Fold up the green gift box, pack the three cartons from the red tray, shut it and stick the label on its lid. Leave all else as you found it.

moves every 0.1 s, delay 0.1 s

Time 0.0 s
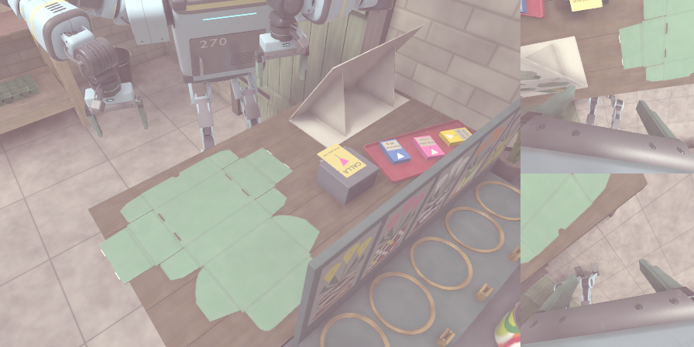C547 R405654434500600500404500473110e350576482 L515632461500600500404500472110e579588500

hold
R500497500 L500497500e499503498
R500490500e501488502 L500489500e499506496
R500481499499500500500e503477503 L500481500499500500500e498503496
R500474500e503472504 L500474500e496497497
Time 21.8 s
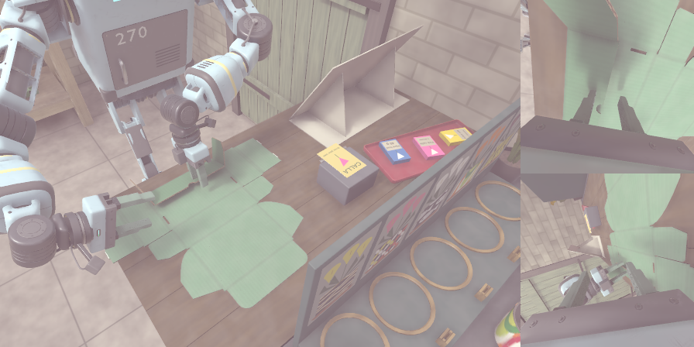C547 R440651364575534558474594479066e359621397 L458679410511598487563483425040e496609478

hold
L500512500
L500514500
L500515500
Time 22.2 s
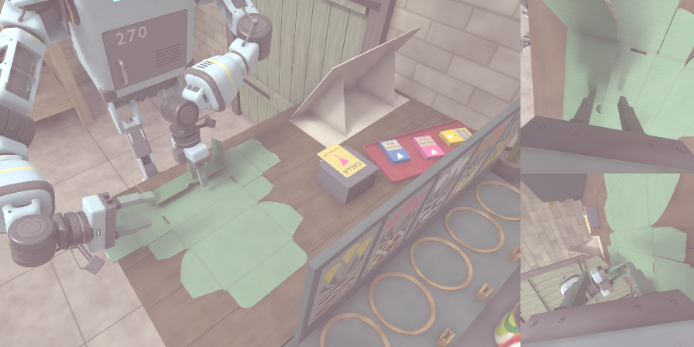C547 R440651364575534557473594479066e359621397 L458679410511598487563483425040e496609478

hold
L501515500
hold
hold
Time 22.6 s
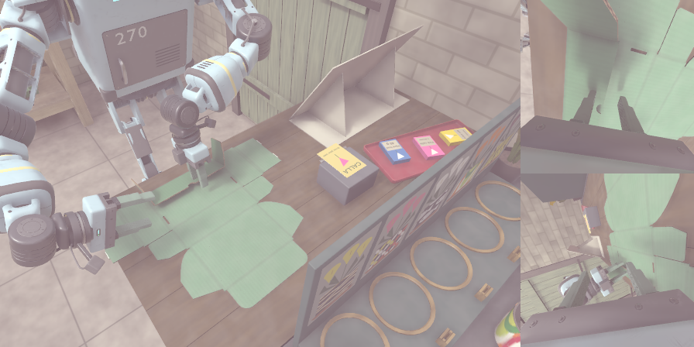C547 R440651364575534557473594479066e359621397 L458679410511599487563483425040e496610478

hold
hold
hold
hold
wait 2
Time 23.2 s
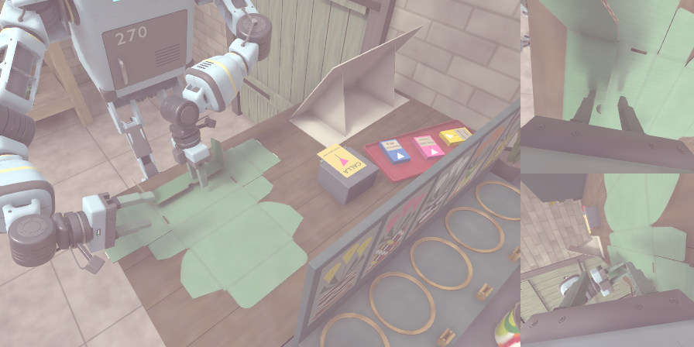C547 R440651364574534557473594479066e359621397 L458679410511599487563483425040e496610478

hold
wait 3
L498500503501500501500
L495487506503500502500
L492481510504500503500
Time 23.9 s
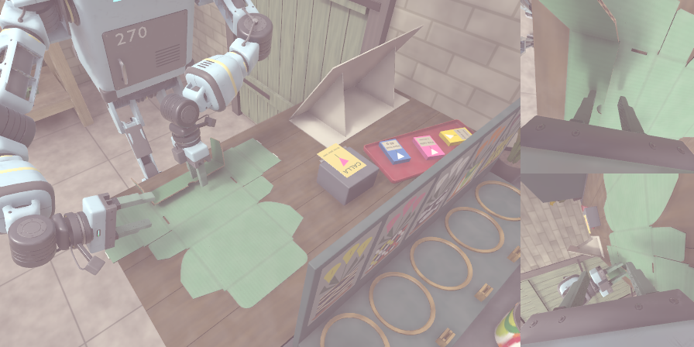C547 R440651364574534557473594479066e359621397 L458678411509599489564485424040e496609478

L489481513504499504500
L487487515505500504500
L486493516505500504484
L482505520505500504500
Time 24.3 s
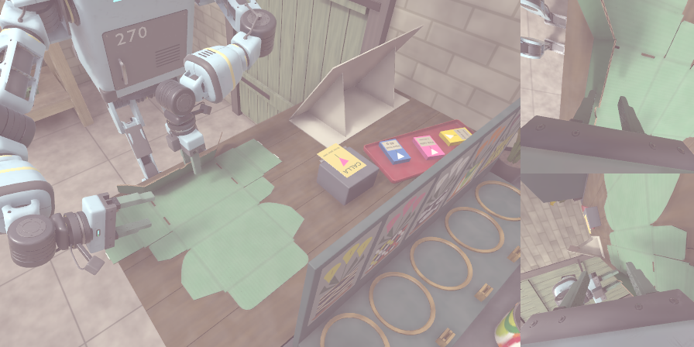C547 R440651364575534557473594479066e358621397 L453671416504600495564494424040e498606478

L479515523504500504500
L485519518
L494517508501500501500
L498512502
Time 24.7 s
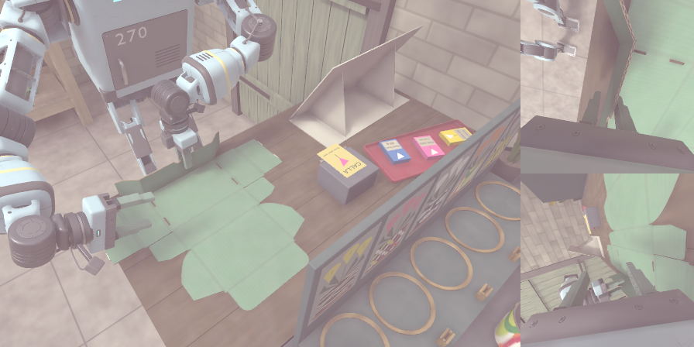C547 R440651364575534557473594479066e359621397 L447676424500600499564499424024e498610480

hold
hold
L500500500500500500476
hold
hold
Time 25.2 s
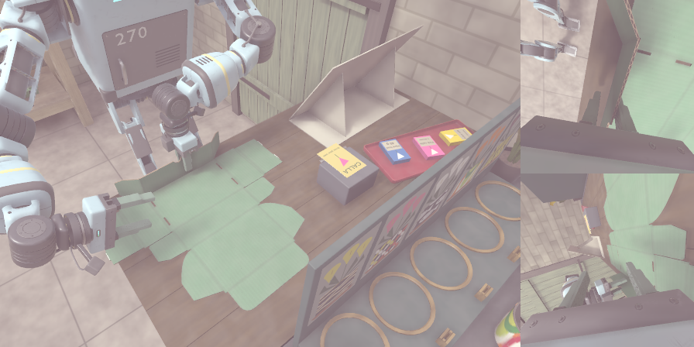C547 R440651364575534557473594479066e359621397 L446678424500600500564500424024e498612480

hold
hold
hold
L496500515
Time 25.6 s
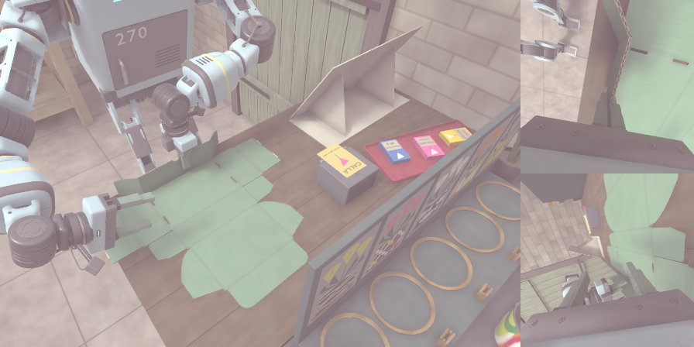C547 R440651364575534557473594479066e359621397 L446678424500600500564500424002e498612480

L491500529500501500500
L489500535
L489499535500501501500
L490492536498501504500
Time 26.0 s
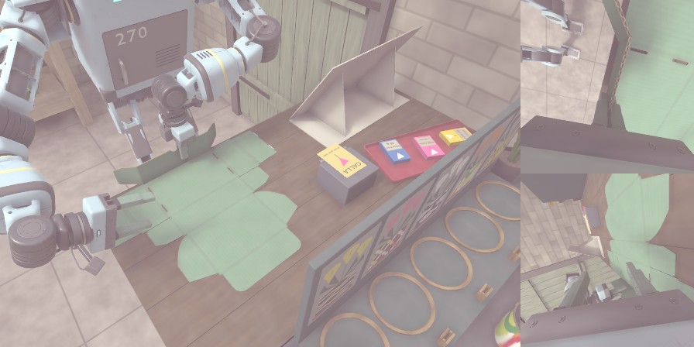C547 R440651364574534557473594479066e359621397 L443678436500600499564499423002e502612483

L491485536495501508500
L492481537493501510500
L494481536493501510500
L498481524493501509500
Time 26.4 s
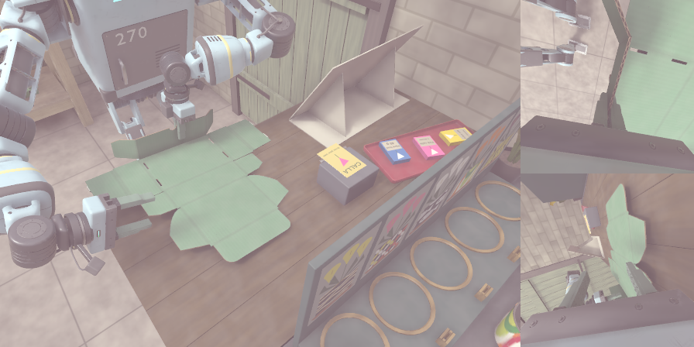C547 R440651364575534557473594479066e359621397 L440671451490599491562500422002e512613491

L502482511493500509500
L505482504493500510500
L506484504494500509500
L504490503496500506500
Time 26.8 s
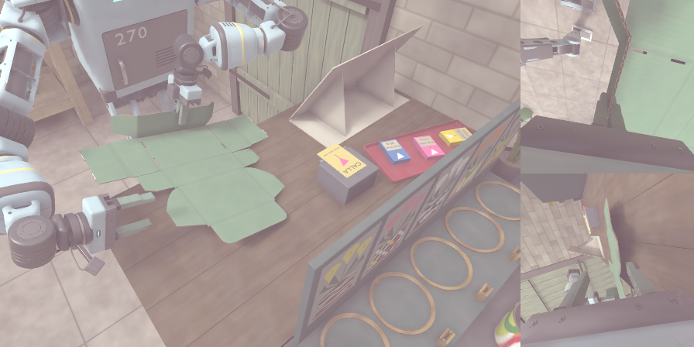C547 R440651364575534557473594479066e359621397 L441663456476595481562500422002e521613501

hold
hold
hold
hold
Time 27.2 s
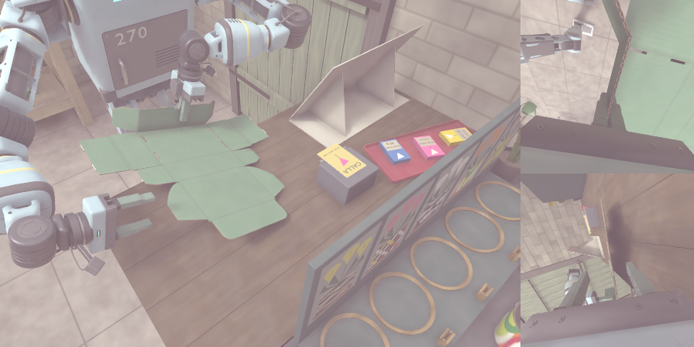C547 R440651364575534557473594479066e359621397 L442662457473594479562500422002e524613504

hold
R513506510
R525511520
R531514525e507510505
R530512524500500500478
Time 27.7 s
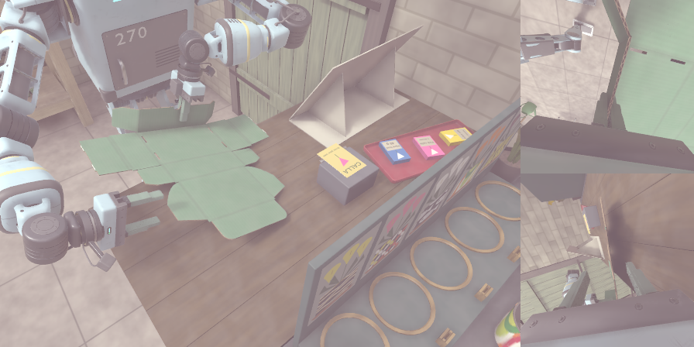C547 R446654368574534558473594479066e360624398 L442662457473594479562500422002e524613504

R530513524
R528513523500500500460
R522507518500500500460
R514503511500500500469
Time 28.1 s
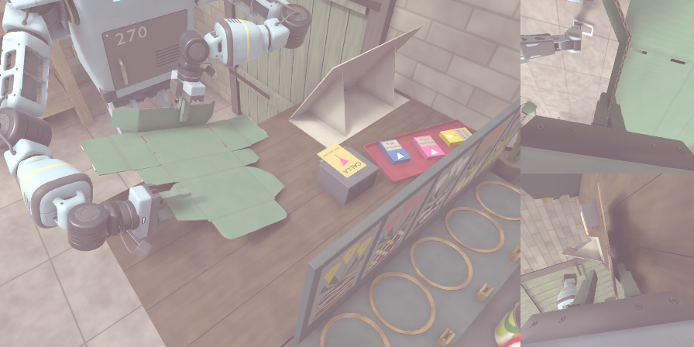C547 R459659378574534558473594479030e364628401 L442662457473594479562500422002e524613504

R507499505
R503499502
hold
R501500501
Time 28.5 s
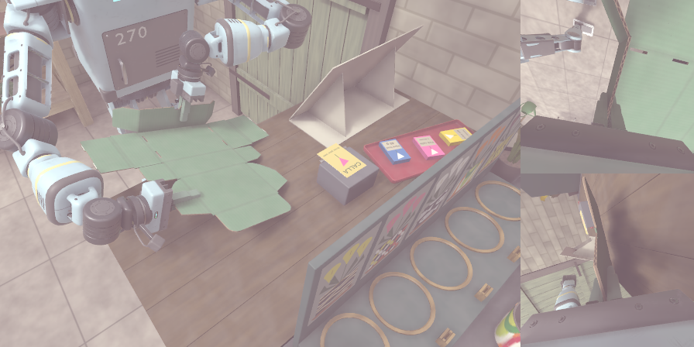C547 R462659381574534558473594479002e366628401 L442662457473594479563501422002e524613505

hold
hold
R503490503494498495500
R505480506488495490500
R505476509485494488500
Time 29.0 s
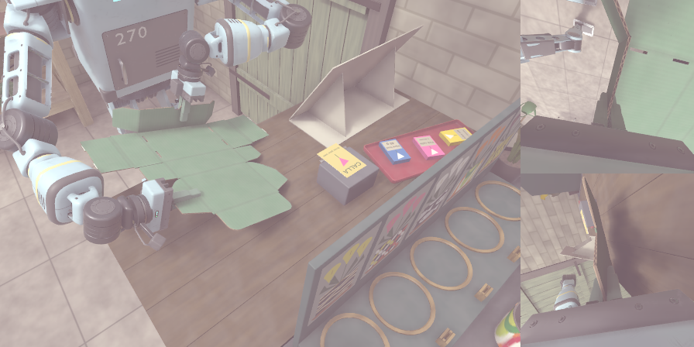C547 R463658381574534558476594476002e366628401 L442662457473594480563501422002e524613505

R503477511485494488500e489496497
R502477512485494488500
R501477513485493488500
R500479515485493488500
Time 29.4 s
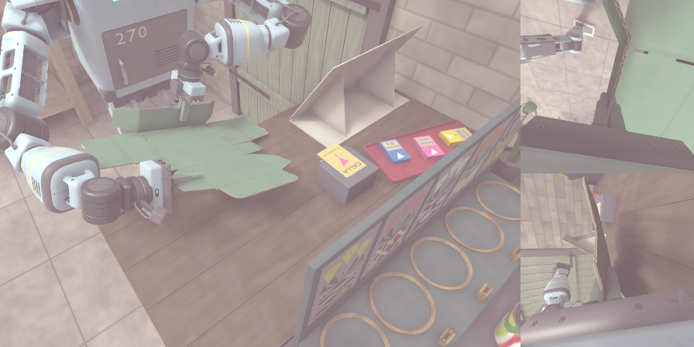C547 R465647385574535558494589454002e362626400 L441662457473594480562501422002e524613505

R498480517485493488500
R496482519485493488500
R495483520486492488500
R493485521486492488500
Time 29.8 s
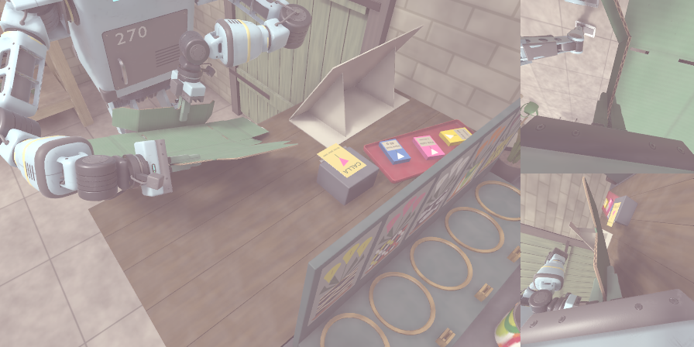C547 R464638391575535556514575436002e357626400 L441663458472594481562502421002e524613505

R491489521487492488500 L501499494498500498500
R489496517490493489500e485504503 L500504493499499496500
R488503512494495491500 L498508493501500494500
R488505509496496492500 L499506494501500495500
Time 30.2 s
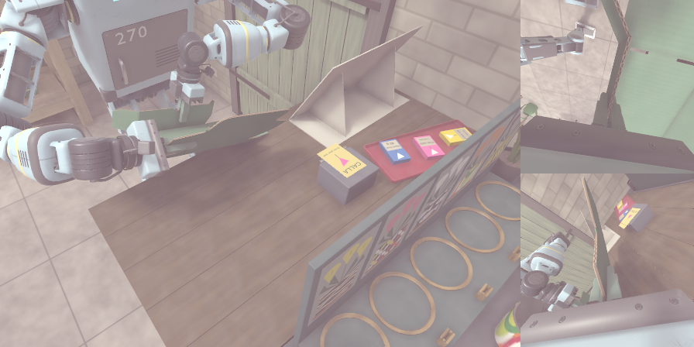C547 R461632397576532557532557425002e352628401 L441664457474595482562502422002e523614503

R488505508496496492500 L500502495500501496500
R488506508496496492500 L500504495501501495500
R487507509496496492500 L498508495502500494500
R486508508496496492500 L498506495502501495500
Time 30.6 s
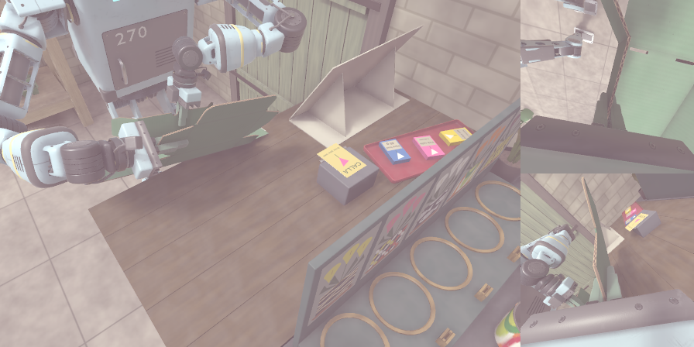C547 R456633400577526558543546422002e346631404 L440666456479597485562502422002e520614499

R487508508496497492500 L500503496501501496500
R487508509496497492500 L500505496502501495500
R487508509496497492500 L499509496503501493500
R486509508496497492500 L499507496
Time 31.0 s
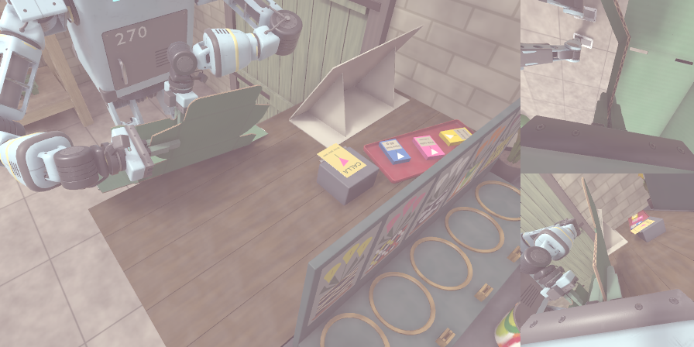C547 R451635402578519559551534421002e341635408 L439669455484598489563502422002e516615496

R486510508495497492500 L500503497501502496500
R487510509495498492500 L500505497502501494500
R487511509496498492500 L499509497503501493500
R487512508496498492500 L499507497503501494500
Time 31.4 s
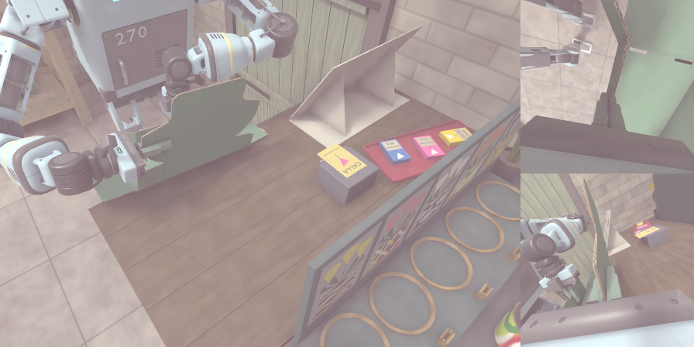C547 R445638405579513560557520420002e336639412 L438672455488599492563501422002e513615493

R486513508496498492500 L500503497
R485518507498498491500 L500507497503501494500
R484523504500499490500e493512516 L499512497505501492500
R489520502502499493500 L499510497
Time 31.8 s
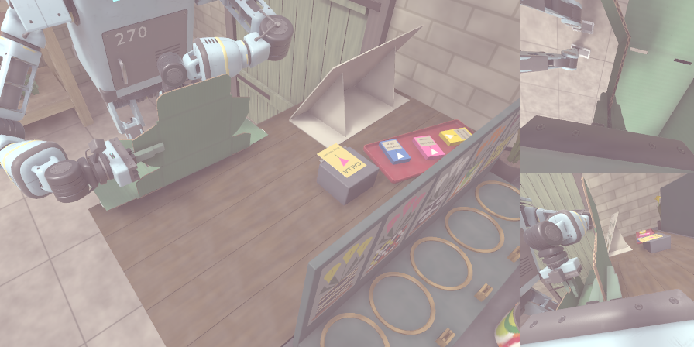C547 R439644407579506561560506421002e332644418 L438676454494600496563501422002e510616490

R496513502 L500503498501501496500
R500507503 L501500498
hold
hold
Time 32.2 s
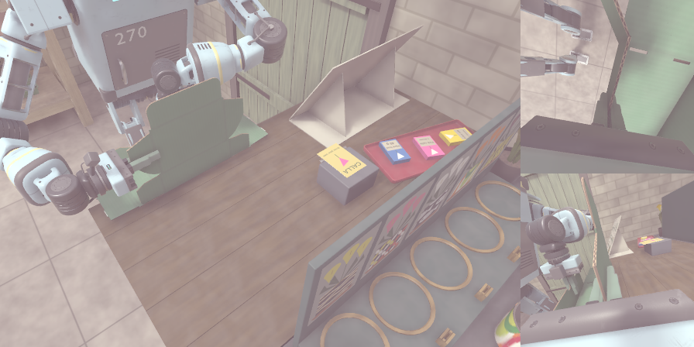C547 R436649407579499561561502421002e332646421 L437678454500600500563501422002e506616488

R501505503 L501500498499501499521
R501506503 L501498498
R501506502 L502489499
L502477501500501500500
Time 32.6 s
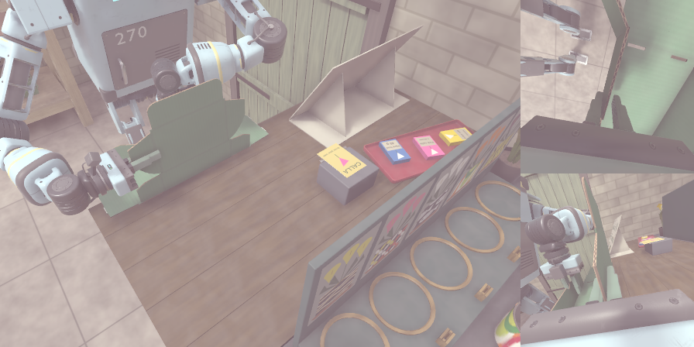C547 R436649407579498561561503421002e332646422 L437678454500600500562500422024e506616487

L503471502498506502500
L503471503496512504500
L504474507496515505500
L506477512495516505500
